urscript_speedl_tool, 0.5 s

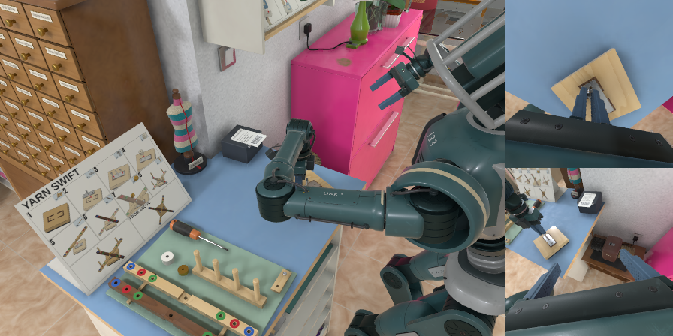R 376 672 1151, -77 64 0, 0 0 100, 110. L 95 839 912, 1 100 -1, 19 1 98, 10. Base. Camera 909, -4 64 77, 100 6 0

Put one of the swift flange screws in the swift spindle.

speedl(in_tool([0.000, 0.000, 0.000, 0.00, 0.00, 0.00]), a=5) # right
rq_move(0) # right
speedl(in_tool([-0.002, 0.005, 0.010, 0.00, 0.00, 0.00]), a=5) # left
rq_move(238) # left
set_base([0.000, 0.000, 0.000])
